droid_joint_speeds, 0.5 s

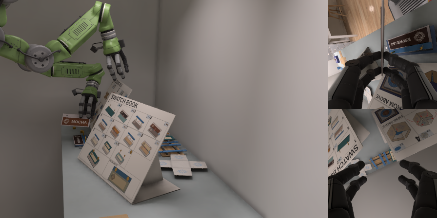R joints -9 -20 74 78 56 -147 11, 517 -147 343, 34 -1 -94, 55 82 19, 69, tips 18 -42 147, 18 43 147, -18 43 147, -18 -43 147. L joints -7 -8 51 45 85 -132 -64, 413 9 124, -35 -54 -76, 42 64 -65, 0, tips 18 7 147, 18 -7 146, -18 -6 146, -18 8 146. Torso joints 845. Base. Camera 20 -1366 496, 49 84 -22, 87 -50 6

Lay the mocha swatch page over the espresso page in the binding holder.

[-0.19, -0.58, -0.02, 0.42, 0.20, 0.10, -0.20, 0.45, 0.000, 0.000, 0.000, 0.000, 0.000, 0.000, 0.000, 0.000, 0.000, 0.000, 0.000, 0.000, 0.28, -0.07, -0.13, -0.07, 0.36, 0.25, -0.10, 1.00, 0.000, 0.000, 0.000, 0.000, 0.000, 0.000, 0.000, 0.000, 0.000, 0.000, 0.000, 0.000, 0.000, 0.000, 0.000, 0.000]
